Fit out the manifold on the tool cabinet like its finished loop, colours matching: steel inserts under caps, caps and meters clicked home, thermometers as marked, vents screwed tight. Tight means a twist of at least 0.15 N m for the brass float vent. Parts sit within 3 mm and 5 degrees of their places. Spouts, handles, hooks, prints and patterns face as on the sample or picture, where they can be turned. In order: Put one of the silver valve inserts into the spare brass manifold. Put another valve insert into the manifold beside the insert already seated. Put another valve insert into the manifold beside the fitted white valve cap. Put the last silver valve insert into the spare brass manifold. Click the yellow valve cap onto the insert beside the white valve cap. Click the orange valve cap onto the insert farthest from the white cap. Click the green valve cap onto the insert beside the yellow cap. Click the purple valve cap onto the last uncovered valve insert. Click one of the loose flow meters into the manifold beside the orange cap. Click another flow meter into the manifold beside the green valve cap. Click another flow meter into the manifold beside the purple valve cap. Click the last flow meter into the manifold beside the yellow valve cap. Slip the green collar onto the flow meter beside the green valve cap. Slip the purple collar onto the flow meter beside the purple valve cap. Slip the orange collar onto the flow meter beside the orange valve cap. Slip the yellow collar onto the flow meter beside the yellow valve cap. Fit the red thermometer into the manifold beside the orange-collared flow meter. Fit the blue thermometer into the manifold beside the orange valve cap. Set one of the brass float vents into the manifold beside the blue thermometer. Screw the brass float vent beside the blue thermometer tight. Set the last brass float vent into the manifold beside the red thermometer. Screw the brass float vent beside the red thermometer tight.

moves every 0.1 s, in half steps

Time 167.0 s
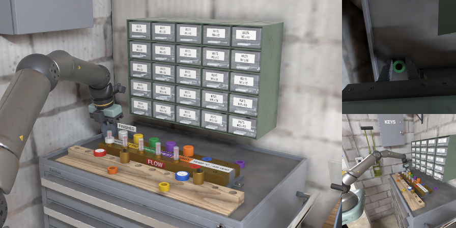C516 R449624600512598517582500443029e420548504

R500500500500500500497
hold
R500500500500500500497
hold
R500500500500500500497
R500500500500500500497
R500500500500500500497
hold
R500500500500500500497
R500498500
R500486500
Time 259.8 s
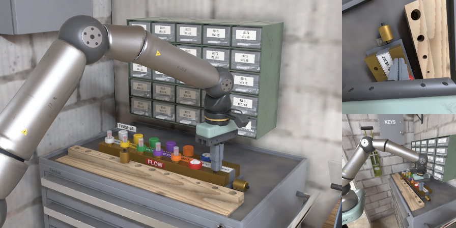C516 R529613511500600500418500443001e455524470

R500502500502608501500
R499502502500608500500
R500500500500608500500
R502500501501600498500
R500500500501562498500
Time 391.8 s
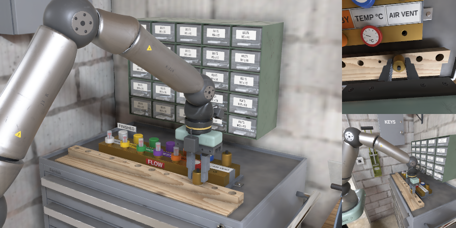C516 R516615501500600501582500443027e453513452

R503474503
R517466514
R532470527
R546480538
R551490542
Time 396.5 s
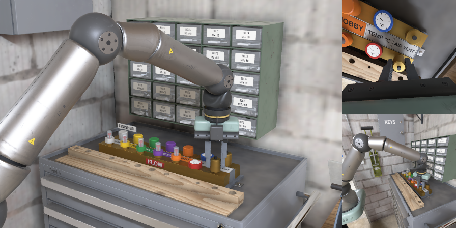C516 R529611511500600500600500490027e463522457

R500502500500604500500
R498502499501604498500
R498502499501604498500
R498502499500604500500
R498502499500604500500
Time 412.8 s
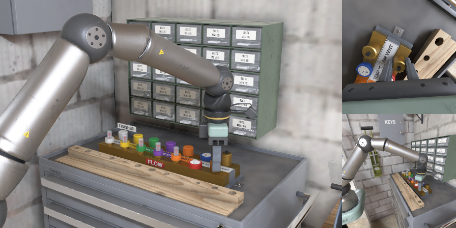C516 R529612511500600500497500400027e457522466

R498500499500608500500
R498500499500608500500
R498500499500608500500
R498500499500610500500
R500500500501610498500
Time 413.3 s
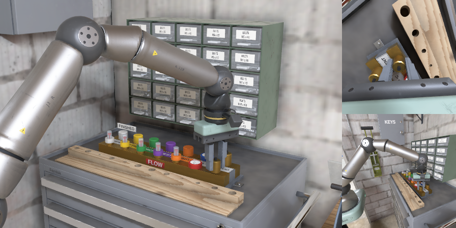C516 R529612511500600500408500461027e453524472

R500500500501608498500
R500500500501608498500
R500500500500600500500
R500500500500562500500
R500500500501522498500
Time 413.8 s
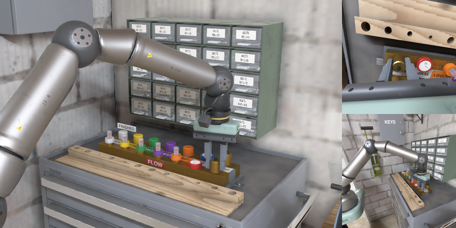C516 R529612511500600500407500538027e449527477

hold
hold
R500500500500500500510
hold
hold
hold
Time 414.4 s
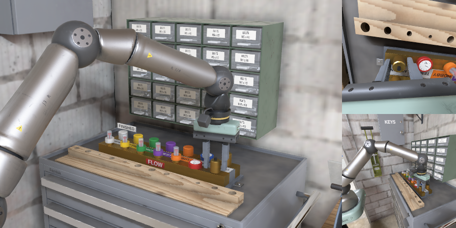C516 R529612511500600500408500538037e449527478

R500500500501492498500
R500500500500454500500
R500500500498414499500
R500500500500396500500
R498500499500392500500
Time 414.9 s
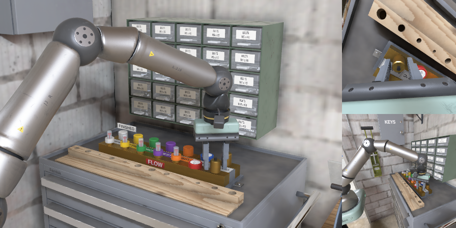C516 R528612511500600500401500485037e451525474

R503500500500392500500
R502498501500392500500
R500500500499392502500
R498500499497392500500
R500500500500392500500
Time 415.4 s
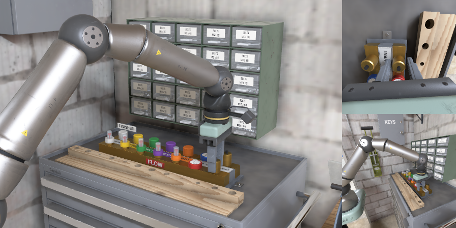C516 R529612511500600499462500408037e455523468

R499500502500392500500
R500500500500392500500
R499500502500392500500
R500500500500392500500
R500500500499392502500
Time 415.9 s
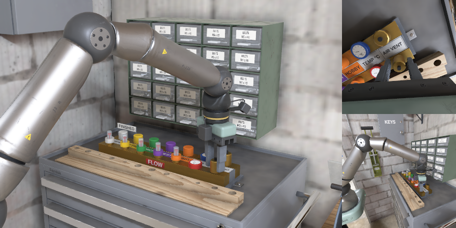C516 R528612511501600500559500420037e460522461

R500500500497392500500
R500500500500392500500
R500500500500392500500
R501500498500392500500
R500500500500392500500
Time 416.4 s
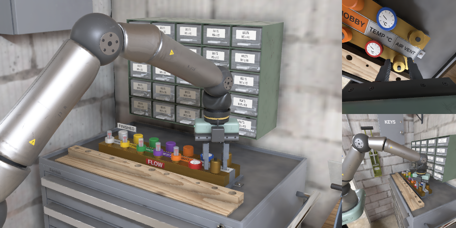C516 R528612511500600500600500509037e464522456

R500500500500392500500
R500500500498392499500
R500502500498392499500
R500500500500392500500
R500500500500392500500
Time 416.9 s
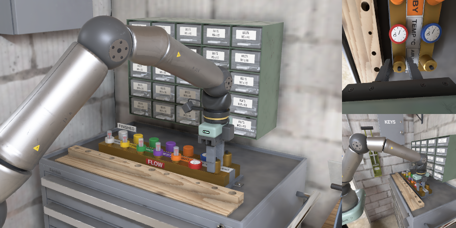C516 R528612511500600500543500590037e469523450

R500500500500392500500
R500500500499392502500
R500500500497392500500
R500500500500400500500
R500500500500438500500
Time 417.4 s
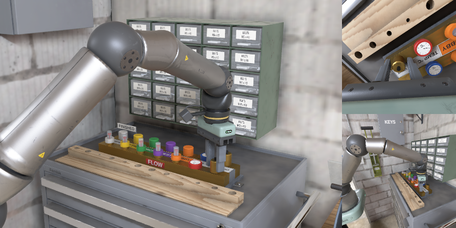C516 R528612511500600500447500585037e474525445

R501500498500478500500
hold
R500500500500500500495
hold
R499502502500500500495
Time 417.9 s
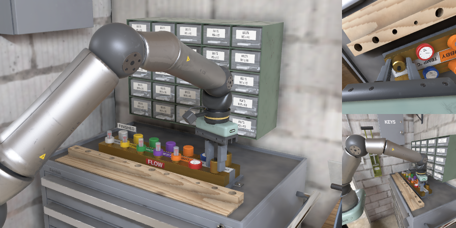C516 R529612511500600500439500579032e474525444

R500500500
R500500500500502500495
hold
R500500500500500500495
hold
hold
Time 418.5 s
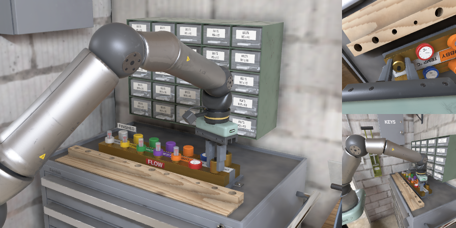C516 R529612511500600500439500579027e474525445

R500500500500546500500
R500500500500590500500
R500500500500606500500
R500500500501608498500
R500500500501608498500
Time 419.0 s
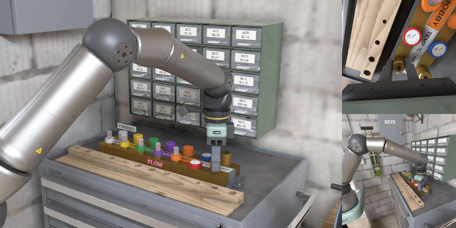C516 R529612511500600499519500598027e470524449

R500500500501608498500
R500500500501608498500
R500500500501608498500
R500500500501608498500
R500500500501608498500
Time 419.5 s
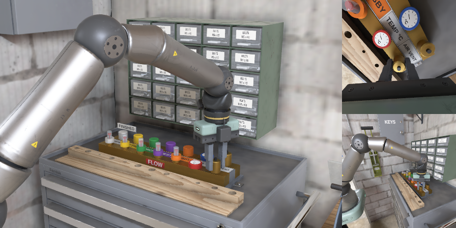C516 R529612511500600499594500534027e466522454

R500500500501608498500
R500500500501608498500
R500500500501608498500
R500500500501608498500
R500500500501608498500
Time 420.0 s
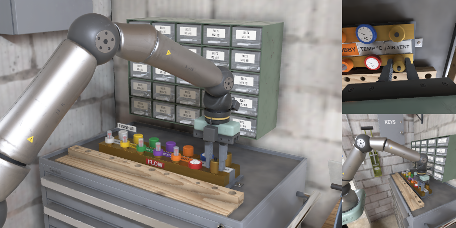C516 R529612511499600500578500437027e461522460

R500500500500608497500
R500500500500608497500
R500500500500608497500
R500500500500608497500
R500500500500608497500
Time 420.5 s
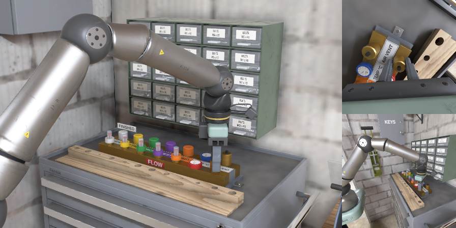C516 R529613511500600500486500401027e457523466

R500500500501608498500
R500500500501610498500
R500500500500608500500
R500500500500608500500
R500500500501608498500
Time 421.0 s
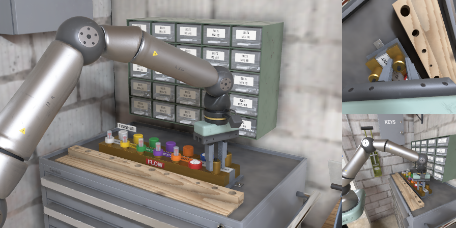C516 R529613511500600500408500461027e453524472

R500500500501608498500
R500502500500608500500
R500500500500602500500
R500500500501564498500
hold
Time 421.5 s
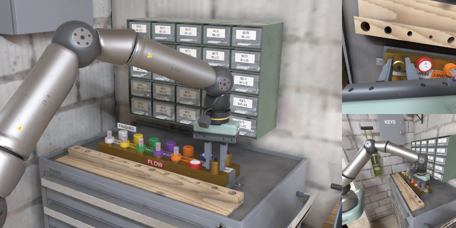C516 R529613511500600500407500537027e449527478

hold
hold
R500500500500500500510
hold
hold
hold
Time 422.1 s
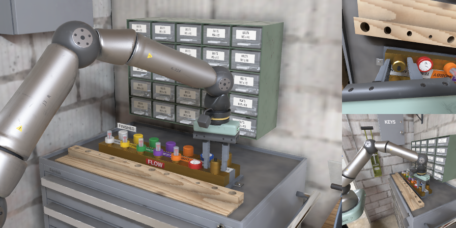C516 R529613511500600500408500538037e449527478

R500500500498476499500
R500500500498430499500
R500500500500400500500
R501500498500392500500
R500500500500390500500
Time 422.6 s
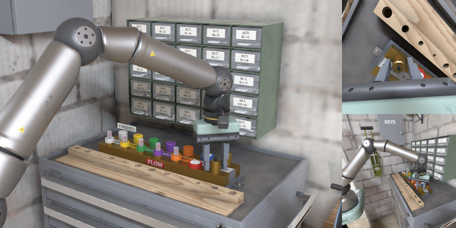C516 R529613511501600500403500474037e451525473

R500500500500390500500
R500500500499390502500
R500500500499390502500
R500500500500390500500
R498500499500390500500
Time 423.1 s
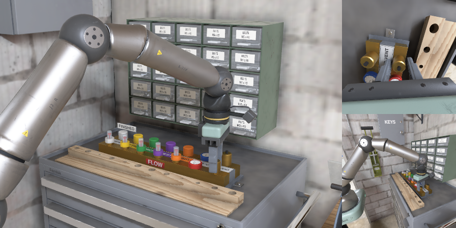C516 R528613511500600500475500403037e456523467

R500500500500390500500
R502500501500390500500
R500500500500390500500
R500500500498390499500
R500500500498390499500
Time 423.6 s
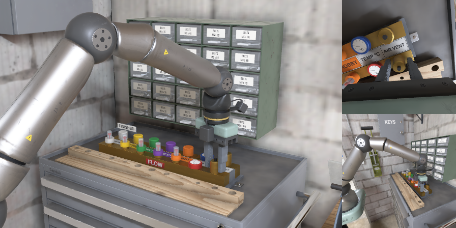C516 R528613511501600500571500430037e460522461

R500500500499390502500
R501500498499390502500
R501500498500390500500
R500500500500390500500
R500500500498390499500
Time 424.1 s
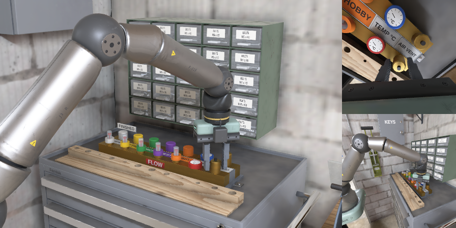C516 R529613511500600500599500516037e465522455

R500500500498414499500
R500500500500460500500
hold
R500500500500500500500
R498500499500500500495
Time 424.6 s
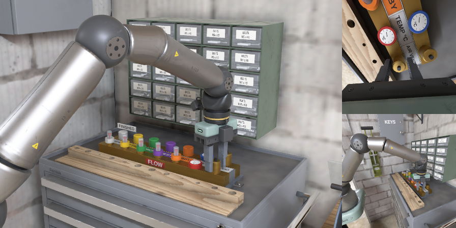C516 R529613511500600500579500561037e467522453

R500500500
hold
R500500500500500500495
hold
R500500500500500500495
hold
R500500500500500500495
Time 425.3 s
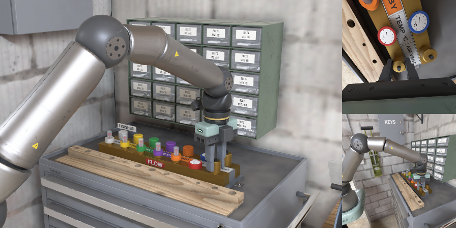C516 R529613511500600500579500561027e467522453

R500500500500522500500
R500500500500560500500
R500500500500588500500
R500500500500596500500
R500500500501596498500
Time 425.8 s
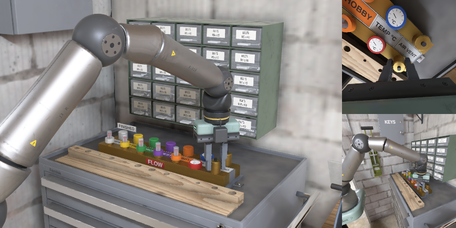C516 R529613511500600499600500509027e464522456

R498500499501598498500
R498500499501600498500
R500500497501598498500
R500500500500598500500
R500500500500600500500
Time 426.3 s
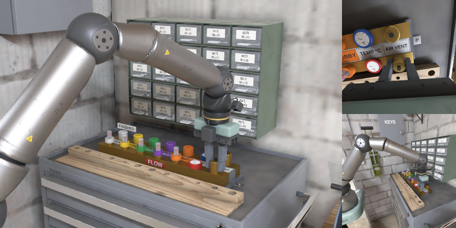C516 R528613511500600500569500428028e460522461

R500500500500578500500
R500500500500538500500
hold
hold
R500500500500504500510
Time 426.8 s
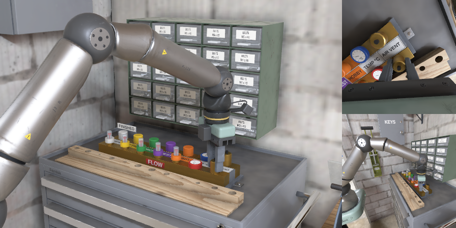C516 R528613511500600500541500409027e459522463

R500500500500504500509
hold
hold
hold
R500490500
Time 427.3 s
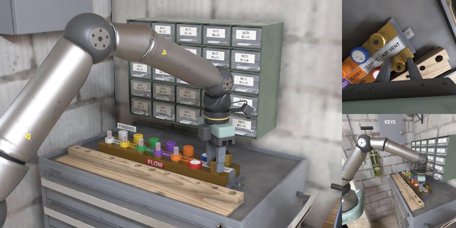C516 R528613511500600500539500408036e459522463

R498476499500498500500
R494458492500492500500
R488446483500486500500
R482442472500478500500
R475442464498472499534
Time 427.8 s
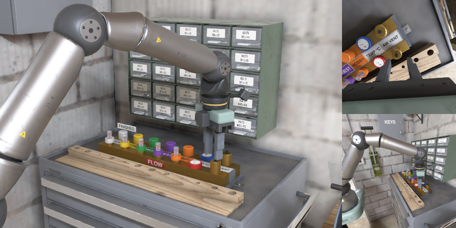C516 R527603509500600500547500411036e455517458

R472440461498470499500
R471438460500468500500
R474440460499468502500
R475442461499468502500
R477452468500474500500
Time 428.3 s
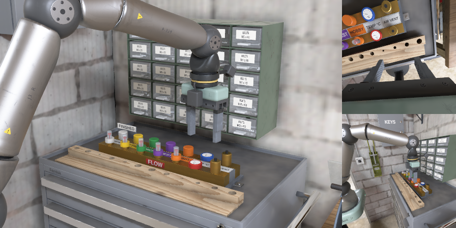C516 R519585497501600500573500431070e445508447

R479464475500480500500
R487482484499486502500
R495498491499492502500
hold
hold
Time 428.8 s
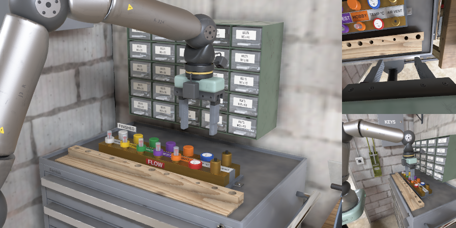C516 R515580493500600500580500440070e442505443

hold
hold
hold
hold
hold
